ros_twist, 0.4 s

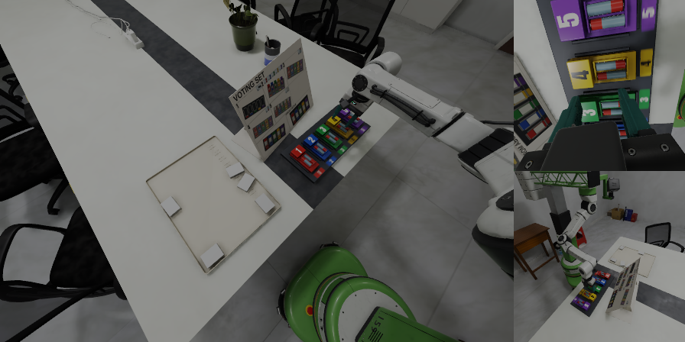R 619 -445 101, 8 0 -100, -99 -6 -8, 55. Base. Head -42 65. Camera 487 154 657, 31 -28 -91, -67 -74 0

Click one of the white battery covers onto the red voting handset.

twist: {linear: {x: 0.044, y: 0.268, z: 0.000}, angular: {x: 0.00, y: 0.05, z: 0.14}}
gripper: {position: 0.055}
cmd_vel: {linear: {x: 0.000, y: 0.000}, angular: {z: 0.000}}
head: {pan: 0.00, tilt: 0.00}
